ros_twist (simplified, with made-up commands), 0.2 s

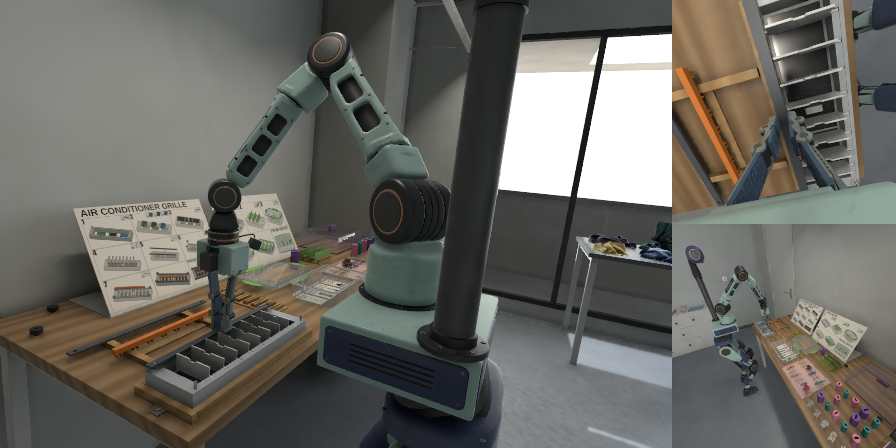R 418 26 836, 0 -1 -100, -100 -1 0, 15. Base. Camera -138 610 1211, 44 -88 -17, -88 -46 8

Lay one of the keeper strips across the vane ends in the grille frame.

twist: {linear: {x: 0.001, y: 0.001, z: -0.025}, angular: {x: 0.00, y: 0.00, z: 0.00}}
gripper: {position: 0.000}
cmd_vel: {linear: {x: 0.000, y: 0.000}, angular: {z: 0.00}}
